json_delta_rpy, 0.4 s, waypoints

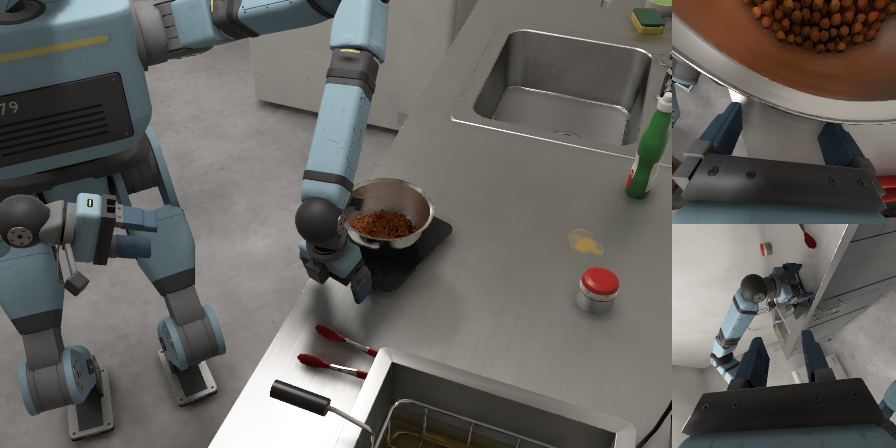R 532 101 205, 16 93 -34, -6 -34 -94, 42. L 575 398 29, -12 23 -97, 88 48 0, 94. Camera 1401 62 956, -69 28 -67, 38 92 -1

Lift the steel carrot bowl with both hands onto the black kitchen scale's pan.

{"right": {"position": {"x": -0.2, "y": -0.1, "z": 0.2}}, "left": {"position": {"x": -9.3, "y": 14.6, "z": -8.1}, "rotation": {"roll": -0.1, "pitch": -0.1, "yaw": -0.3}}}
